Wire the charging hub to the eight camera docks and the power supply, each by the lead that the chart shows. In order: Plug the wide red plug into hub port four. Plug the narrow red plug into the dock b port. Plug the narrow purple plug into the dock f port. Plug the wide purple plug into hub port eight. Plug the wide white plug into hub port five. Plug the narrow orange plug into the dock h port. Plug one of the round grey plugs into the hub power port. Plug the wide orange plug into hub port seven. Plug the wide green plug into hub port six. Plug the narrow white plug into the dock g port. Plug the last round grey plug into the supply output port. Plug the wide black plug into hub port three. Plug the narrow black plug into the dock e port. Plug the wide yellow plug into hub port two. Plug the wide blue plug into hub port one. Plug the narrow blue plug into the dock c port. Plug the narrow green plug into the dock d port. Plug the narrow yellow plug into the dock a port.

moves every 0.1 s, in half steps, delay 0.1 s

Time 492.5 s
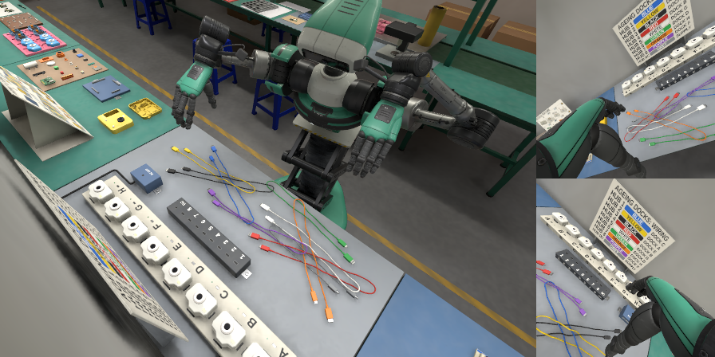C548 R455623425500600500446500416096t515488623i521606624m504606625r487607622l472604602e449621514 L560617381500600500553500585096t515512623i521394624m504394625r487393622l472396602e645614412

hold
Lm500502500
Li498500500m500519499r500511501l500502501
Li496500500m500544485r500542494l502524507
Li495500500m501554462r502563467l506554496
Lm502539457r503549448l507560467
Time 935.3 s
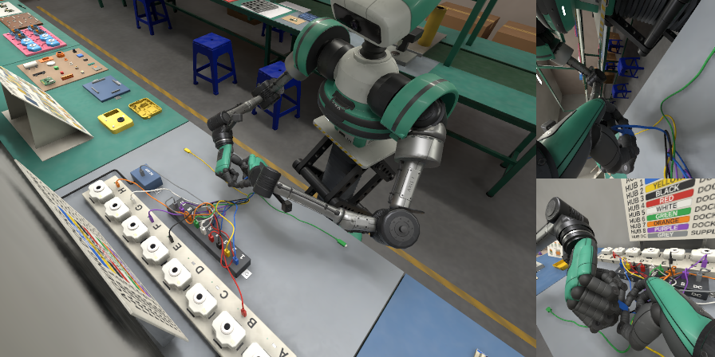C548 R488673404568564465455500411001t518536606i519559608m506545563r490542556l478542551e504662515 L488670406439574528458500409002t517467606i518444608m506456572r490460564l478461557e583645348

Li505521485m500500497r500500497l501499498
Lt503478486i505522484m500500497r500500497l500499498
Lm500500497r500500497l500500498
Lt503477485m500500497l500500498
Lm500500497r500499497l500499498
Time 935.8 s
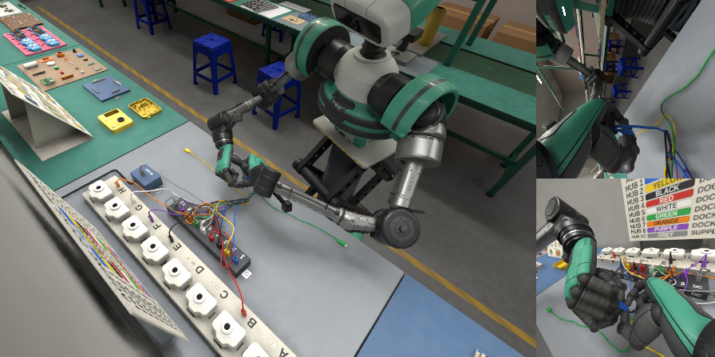C548 R488673404568564465455500411001t518536606i519559608m506545563r490542556l478542551e504662516 L488670406439574528458500409002t518467607i519444609m506456567r490460559l479460553e583645348

Rt501509495i501491495
Rt500501500i500499500 Li505523483m500500497l500499499
Rt500499500i500501500
Rt500498500i500502500 Lm500499498r500499499l500499499
Rt500497501i500502500
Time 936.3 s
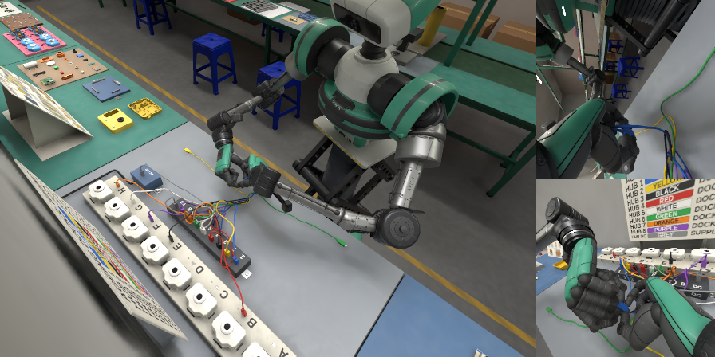C548 R488673404568564465455500411003t517535606i518560608m506545563r490542556l478542551e504662516 L488670406439574528458500409002t518467607i519444609m506456564r490459557l478459552e583645348

Rt501497502i500503500
Rt501494502i500505500m500499504r500500503l501498502 Lr500498499
Rt500495501i499504500m500500506r500499504l500499503
Rt500495500m500500506r500498507l501498506
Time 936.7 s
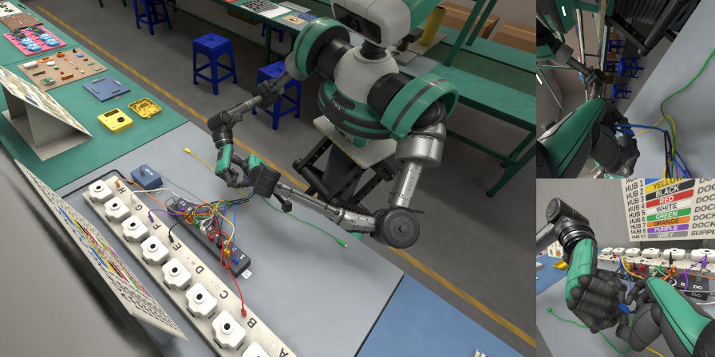C548 R488673404568564465455500411008t518531608i518564608m506545564r490542557l478541551e504662515 L488670406439574528458500409002t518467607i519444609m506455563r490458556l478458551e583645348

Rt500498499m500500506l500500504
Rt500500499m500499505r500500504l500500502
Rt500501499r500500502l500500502
Rr500500502
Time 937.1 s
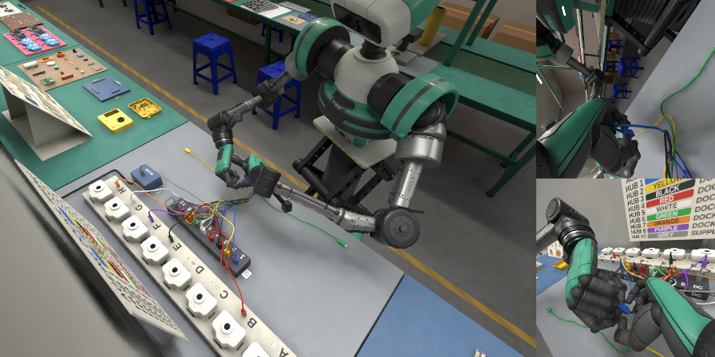C548 R488673404568564465455500411013t518527607i517566608m506544573r490540564l478540557e504662515 L488670406439574528458500409002t518467607i519444609m506455563r490457556l478458551e583645348

R498500502m500500501
R488496508l501500501
R472490515r500500501
R457486519
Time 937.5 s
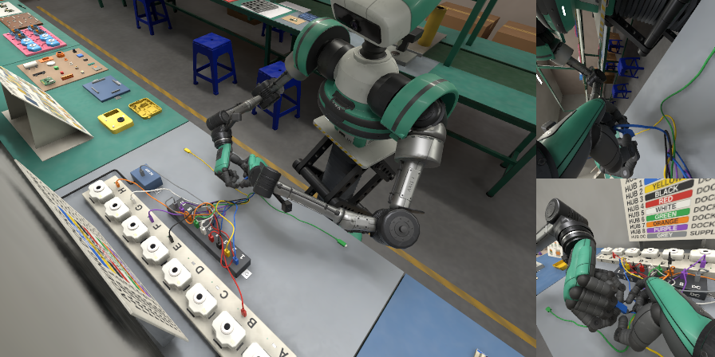C548 R487673405568564465455500411013t518527606i517566608m506544574r490540566l479540559e504662516 L488670406439574528458500409002t518467607i519444609m506455563r490457556l478458551e583645348

R450486524l500499501
R459486520
R477492511
hold
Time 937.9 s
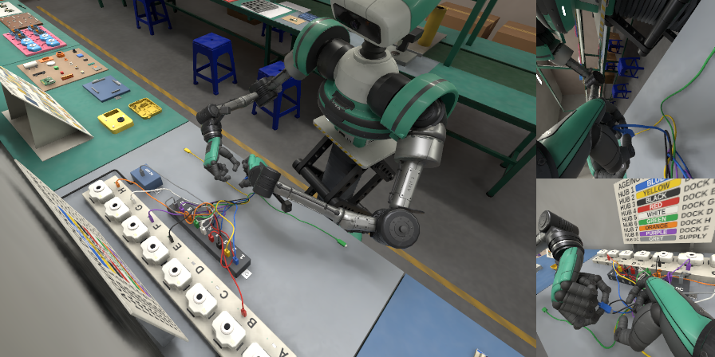C548 R478670409568564465455500411012t518527606i517566608m506544574r490540566l478539560e500659516 L488670406439574528458500409002t518467607i519444609m506455563r490457556l478458551e583645348

hold
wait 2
R492496510503500505500i500499500 L504498491501494496500e508490491
R481490523506500509500t500501500 L509494477502486492500
R463482541511502517500 L516488454503476488500
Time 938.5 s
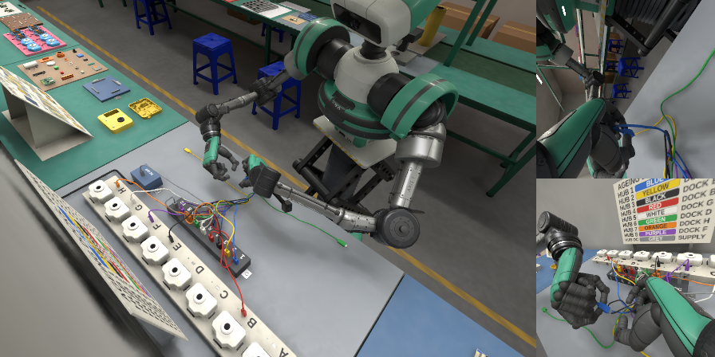C548 R478670409568565466455500411012t518527606i517566608m506544574r490540566l478539560e500659516 L488670406439574528459500409002t518467607i519444609m506455563r490457556l478458551e583645348

R449478555515504524500 L522486437503466484500
R444476562518506532500 L525484423504458480500
R448482561521504537500 L524482417507454477500
R456488554524504540500 L519484418507456477500
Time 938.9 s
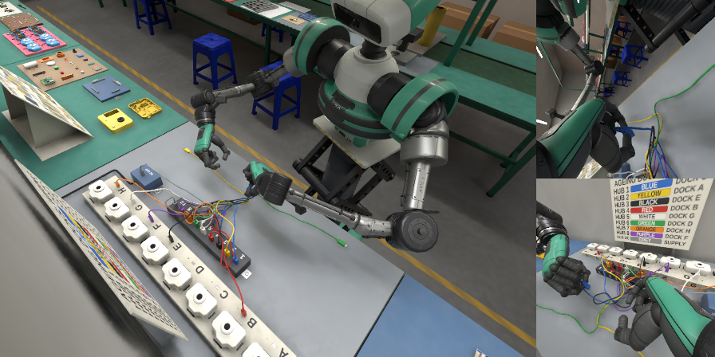C548 R467666421553580472452501412011t518528606i517566608m506544574r490540566l478539560e496651525 L492667391443581515484507402002t518467607i519444609m506455563r490457556l478458551e594640342

R464494545524506540500 L511486421506460481500
R467498542526506542500 L499490428503466484500
R468498542525506544500 L490492432503470484500
R469498540526506542500 L486494434503472486500
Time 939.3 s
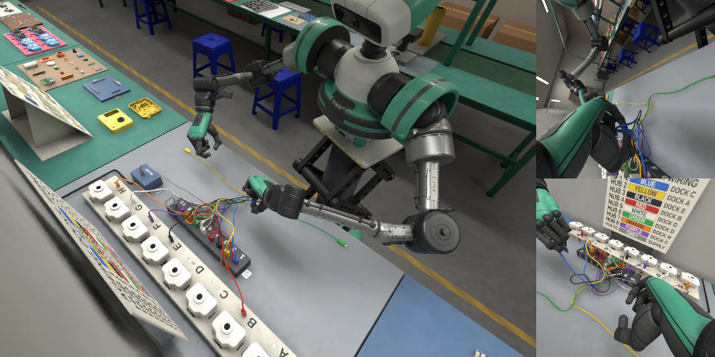C548 R459666430530594483448501414011t518528606i517566608m506544574r490540566l478539560e494646530 L494666377451587505509511401002t518467607i519444609m506455563r490457556l478458551e598637340

R472498537523506538500 L484494433503472486500
R478498528517504528500 L482494433503472486500
R488498518512502519500 L482492433503474486500e485482493
R494500509506500509500 L483492435503474488500
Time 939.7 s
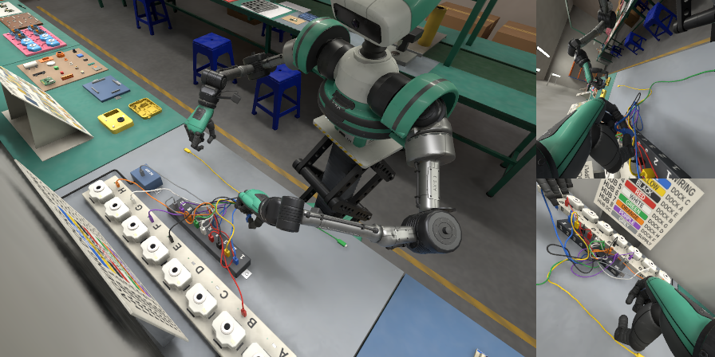C548 R452665437504600497445500416011t518528606i517566608m506544574r490540566l478539560e493641535 L491665363460592499529512405002t518467607i519444609m506455563r490457556l478458551e597634339

L486494440503476488500
L489496457502482490500
R502500500 L492496472501488494500
L497498487
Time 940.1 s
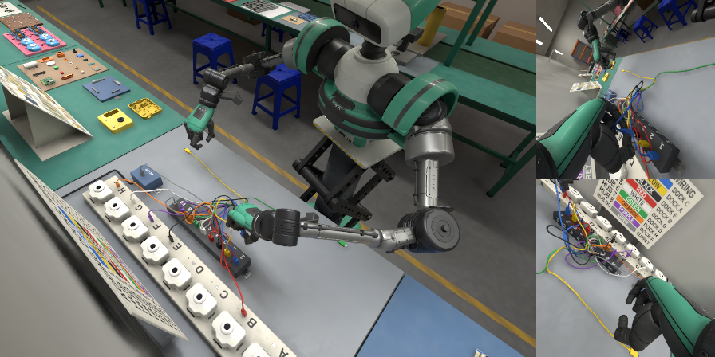C548 R451665439500600500445500417011t518528606i517566608m506544574r490540566l478539560e493640535 L488664352468595495545510411002t518467607i519444609m506455563r490457556l478458551e594632338

hold
hold
L495500493500498500500
L492500482500494498500
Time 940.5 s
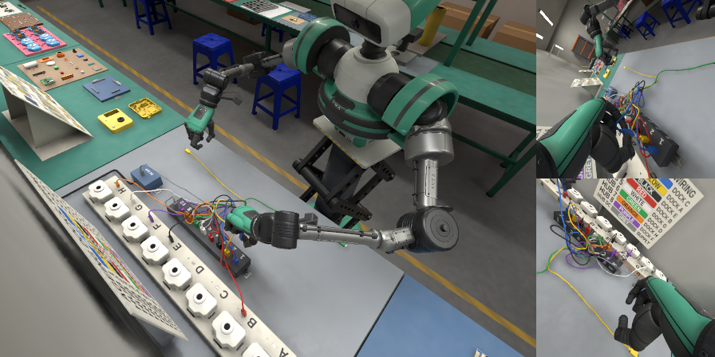C548 R451665439500600500445500416011t518528606i517566608m506544574r490540566l478539560e493640535 L488664350469595494547510412002t518467607i519444609m506455563r490457556l478458551e593631338

L481500465501488494500
L476502452502484492500
L469506442502480490500
L466512440502480490500
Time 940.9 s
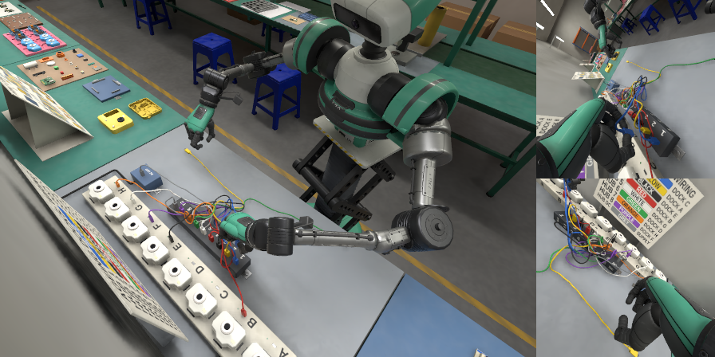C548 R451665439500600500445500417011t518528606i517566608m506544574r490540566l478539560e493640535 L485664344473596493554509416002t518467607i519444609m506455563r490457556l478458551e589631338

L465520442502482492500
L466528448502484492500
L471534455501484494500
L473536464501486494500
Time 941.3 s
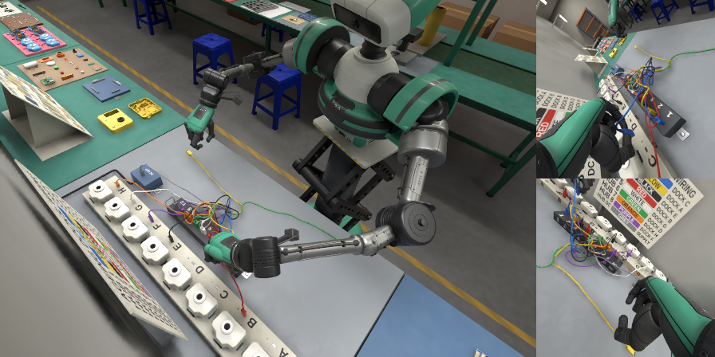C548 R451665439500600500445500416011t518528606i517566608m506544574r490540566l478539560e493640535 L478668332480598492564506424002t518467607i519444609m506455563r490457556l478458551e580629341

L482542472501488496500
L486546481501492496500
L492546488500494498500
L495538495498496498500
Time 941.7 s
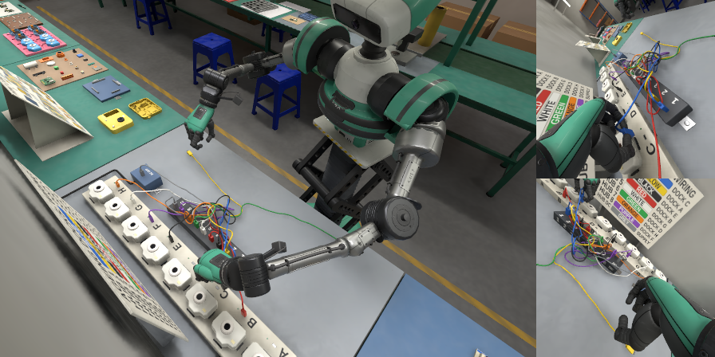C548 R451665439500600500445500416011t518528606i517566608m506544574r490540566l478539560e493640535 L474678325485599491571505429002t518467607i519444609m506455563r490457556l478458551e571630345

L498526498
L500516498
L500506500500500502500
L500502500
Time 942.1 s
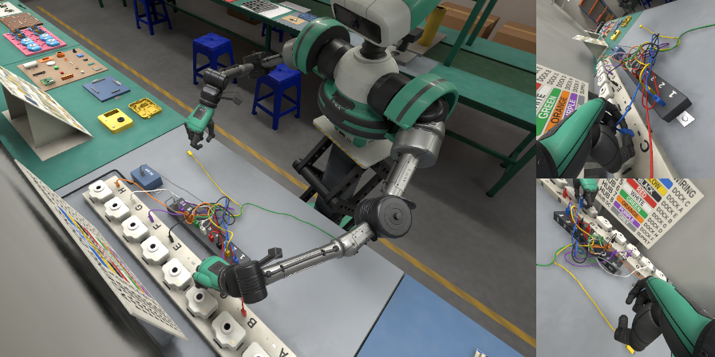C548 R451665439500600500445500416011t518528606i517566608m506544574r490540566l478539560e493640535 L474683325486599490572504430002t518467607i519444609m506455563r490457556l478458551e570631346

hold
hold
hold
L502504502
L501508504500502500500
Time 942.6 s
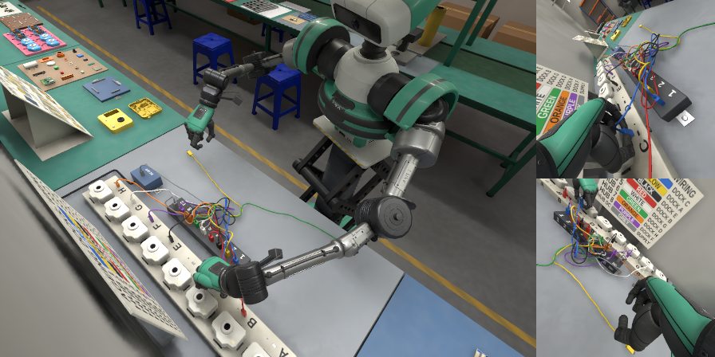C548 R451665439500600500445500416011t518528606i517566608m506544574r490540566l478539560e493640535 L474683325485598490572504431002t518467607i519444609m506455563r490457556l478458551e571631346

L499510506500504500500
L499508506
L500510502502500502500
L502514500501494504500
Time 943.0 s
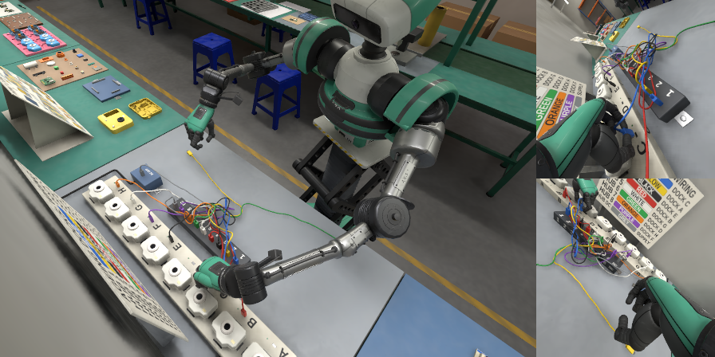C548 R451665439500600500445500416011t518528606i517566608m506544574r490540566l478539560e493640535 L473685326485598491571504429002t518467607i519444609m506455563r490457556l478458551e570632346

L502514498501492506500
L504512499499494506500
L504512501499508504500
L502514500500522500500
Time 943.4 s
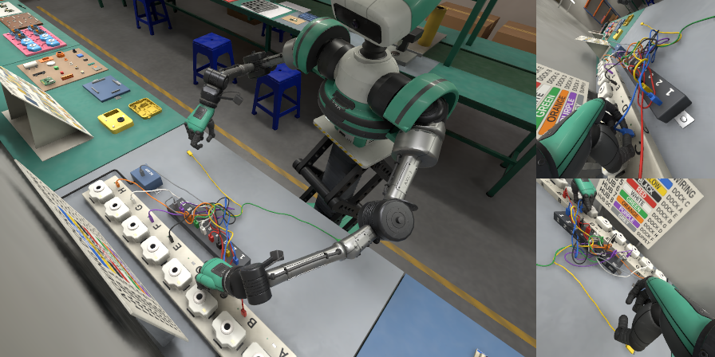C548 R452665439500600500445500416011t518528606i517566608m506544574r490540566l478539560e493640535 L473686326480598490572508431002t518467607i519444609m506455563r490457556l478458551e573634346

L500514500502514498500
L500514500500496498500e505500497
hold
L504512501
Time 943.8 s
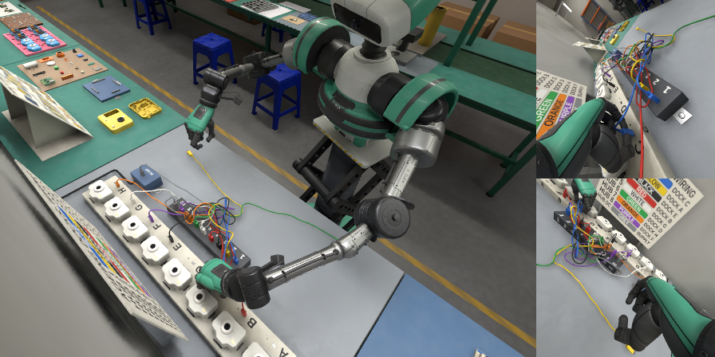C548 R452665439500600500445500416011t518528606i517566608m506544574r490540566l478539560e493640535 L473687325480598491570507429002t518466607i519444609m506455563r490457556l478458551e571633346

hold
hold
L502518500500502502500
L502524500499504504500
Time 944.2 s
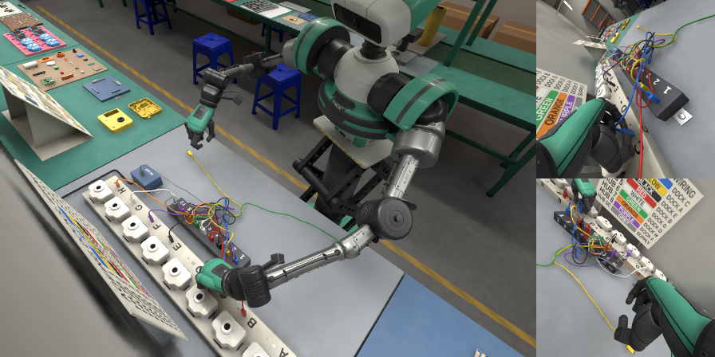C548 R451665439500600500445500416011t518528606i517566608m506544574r490540566l478539560e493640535 L473687326480598491570508429002t518466607i519444609m506455563r490457556l478458551e572633346

L504530501
L502534500
L502528500
L502528500
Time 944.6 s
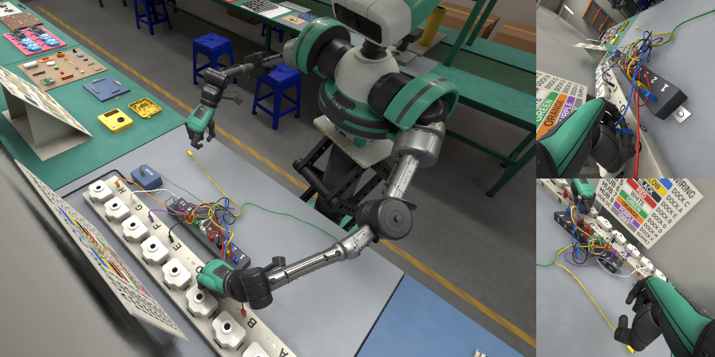C548 R452665439500600500445500416011t518528606i517566608m506544574r490540566l478539560e493640535 L473688325477597491568509428002t517466606i519443609m506455563r490457556l478458551e572634346

hold
hold
L502522500t503477486
L502516500t502484491i503516488m500501503r500501502l500501501
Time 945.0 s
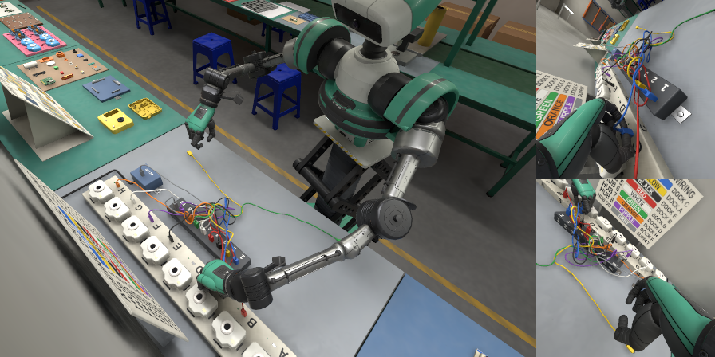C548 R452665439500600500445500416011t518528606i517566608m506544574r490540566l478539560e493640535 L473688325477597491569509428002t517466606i518443609m506455562r490457556l478458551e572634347

L502510500500500500500t501496498i501502496m500502507r500501504l501502505
L502502500t500505500i499491498m500501507r500502508l501503506
L502498502t500508501i498490499m500500507r500501505l501502506
L500494500t500509502i498490500m500499508
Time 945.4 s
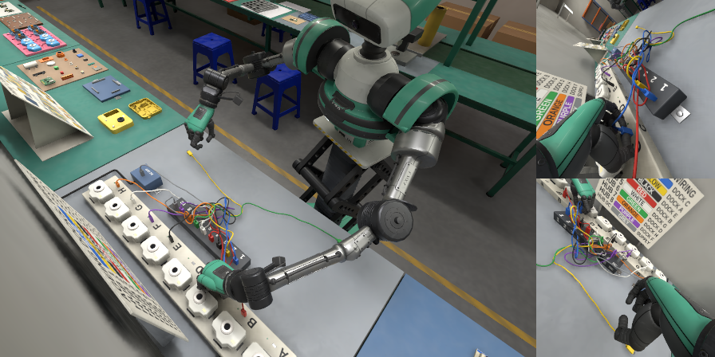C548 R451665439500600500445500417011t518528606i517566608m506544574r490540566l478539560e493640535 L473688325478597491569509428006t517468606i518438607m506457569r490459562l479461556e573634346

L496494499t500504500i499496500m500499507r500500502
L495490495t500500499i500500501m500499505l500500501
L491478492m500501500r500500502
L490462490t500499500i500501500m500500498r500501501
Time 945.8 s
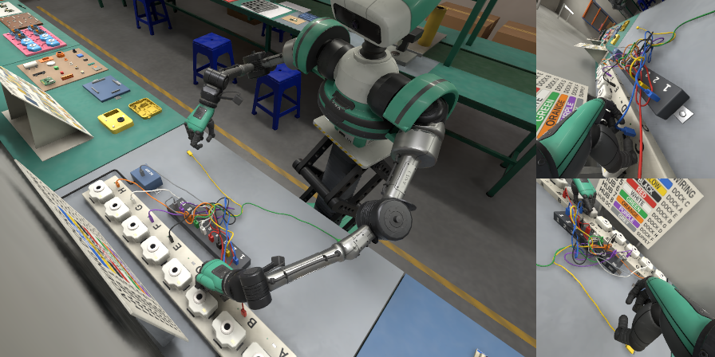C548 R451665439500600500445500417011t518528606i517566608m506544574r490540566l478539560e493640535 L473687325478597491569509428015t517474606i517432608m506456577r490459564l479461559e572634346

L491440492500498500500m500500498r500501501
L497424495502494498500
L514416503503484497500m500500499
L530422513505472495500e567486465
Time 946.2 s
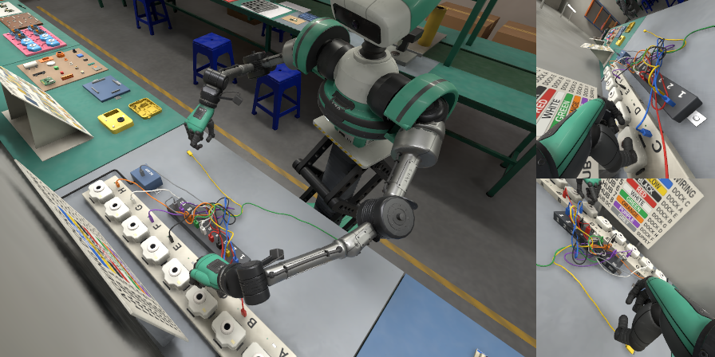C548 R451665439500600500445500416011t518528606i517566608m506544574r490540566l478539560e493640535 L471674323478597491571509430013t517473606i517433608m506456575r490460566l479461559e571630345

L548438525508458493500
L560456535509448494500
L567474543510442492500
L566484545512442492500
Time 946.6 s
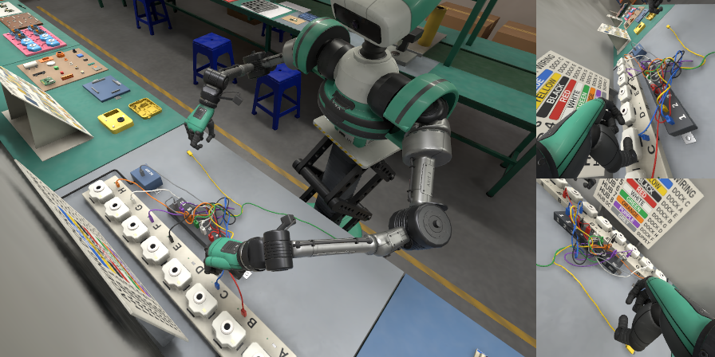C548 R451665439500600500445500416011t518528606i517566608m506544574r490540566l478539560e493640535 L483663330486599490591509459013t517473606i517433608m506456574r490460566l479461559e593627337

L564492544512444492500
L561496542511446494500
L563498542510446492500
L563498540512444492500
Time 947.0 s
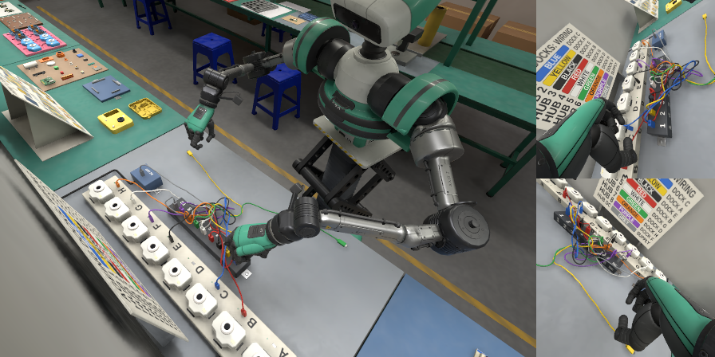C548 R451665439500600500445500416011t518528606i517566608m506544574r490540566l478539560e493640535 L495662337492599493599507492013t517473606i517433608m506456574r490460566l479461559e605625335

L561498540512446492500
L556498536509450494500
L543498528507462495500
L529498518505476495500
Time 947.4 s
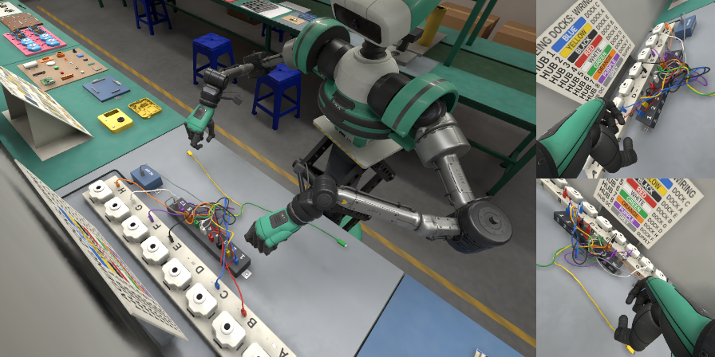C548 R451665439500600500445500416011t518528606i517566608m506544574r490540566l478539560e493640535 L507661345498600498596502527013t517473606i517433608m506456574r490460566l479461559e614622335

L513498507503488497500
L503500503
hold
hold
hold
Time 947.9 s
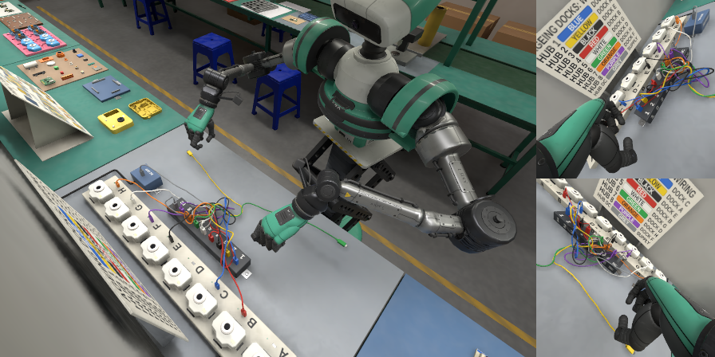C548 R451665439500600500445500416011t518528606i517566608m506544574r490540566l478539560e493640535 L510661347500600500594500535013t517473606i517433608m506456574r490460566l479461559e616621335

B500499503
B500498511
B500496524
B500493537
B500490549
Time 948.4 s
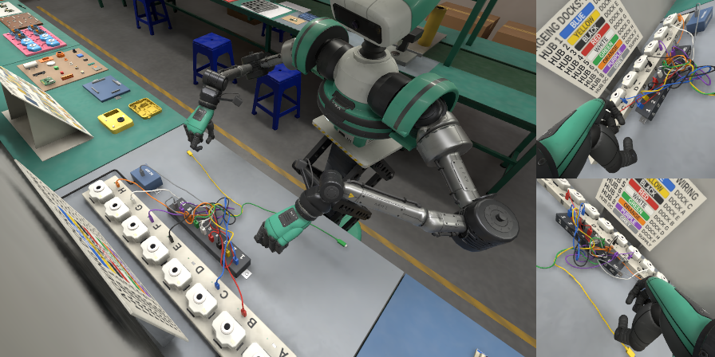C548 R452665435500600500448500415011t518528606i517566608m506544574r490540566l478539560e490640533 L513661345500600500593500537013t517473606i517433608m506456574r490460566l479461559e619621337

B500488559
B500487568
B500485575
B500484580
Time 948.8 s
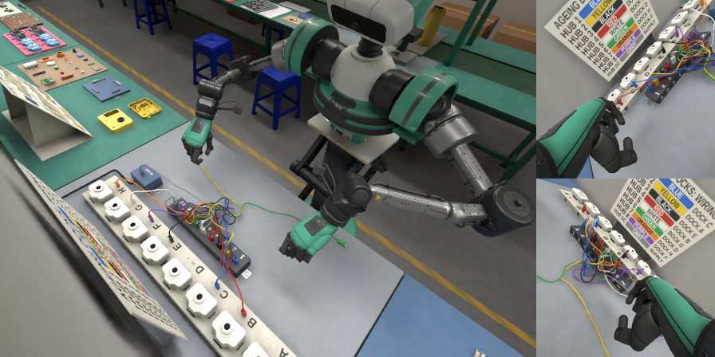C548 R454665419500600500461500408011t518528606i517566608m506544574r490540566l478539560e477640522 L528661340500600500586500551013t517473606i517433608m506456574r490460566l479461559e635621348

B500483584
B500484584
B500484583
B500485578
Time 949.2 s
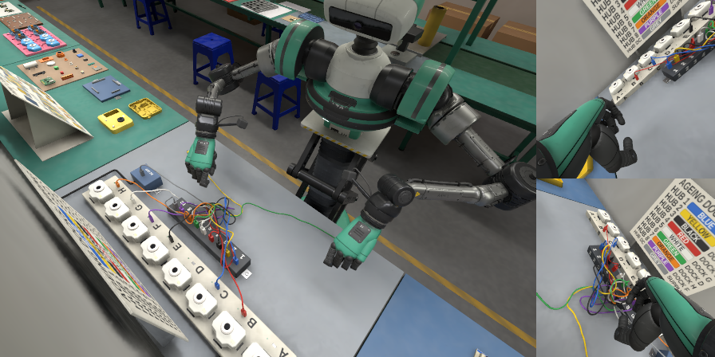C548 R462665396500600500483500401011t518528606i517566608m506544574r490540566l478539560e461640502 L553661336500600500572500570013t517473606i517433608m506456574r490460566l479461559e655621368

B500485573
B500487565
B500489555
B500492544
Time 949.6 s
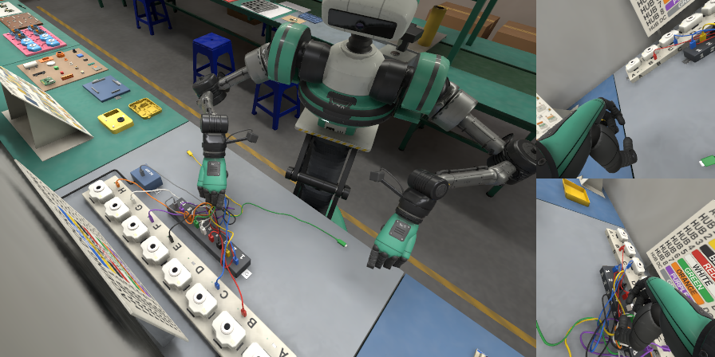C548 R474665378500600500504500400011t518528606i517566608m506544574r490540566l478539560e452640481 L575661337500600500556500583013t517473606i517433608m506456574r490460566l479461559e668621389

B499494531
B499497518
hold
hold
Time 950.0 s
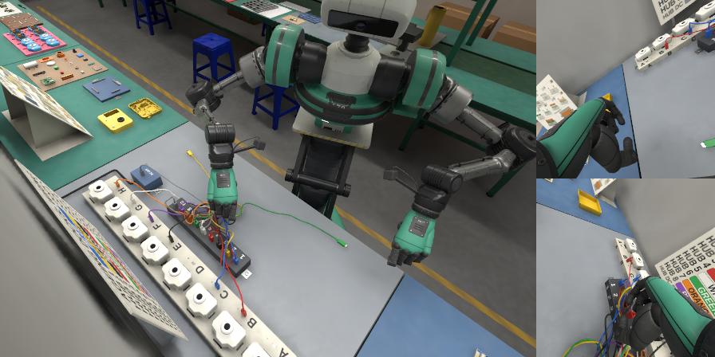C548 R481665370500600500514500401011t518528606i517566608m506544574r490540566l478539560e449640470 L585661339500600500548500588013t517473606i517433608m506456574r490460566l479461559e673621400

hold
R504498501498494502500t500499500i500502500 L492506510500506500500t500499500i500502500
R508498502493486503500 L480516524500516500500t500498499i500502499
R513496505487472505500t499499500 L466532546500528500500t500499500i500501500
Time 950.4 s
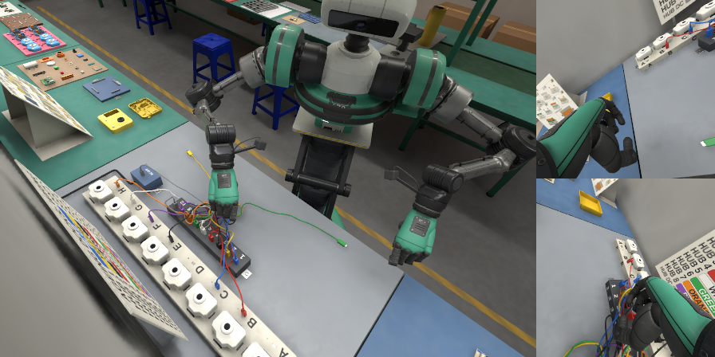C548 R481665370500600500515500401012t518528606i517566608m506544574r490540566l478539560e449640471 L585662340500600500549500587013t517473606i517433608m506456574r490460566l479461559e673621400

R519494506480462508500 L452546561500536500500t500498499i500502499
R525492507476454509500 L447558568500538500500t500496499i501504499m500500497r500500498l500499498
R527492506476450509500 L449568567500532500500t500500501i500500501m500501500r500500501l500500501
R527492506476448509500 L455576558500520500500t500502501i500499501m500500501
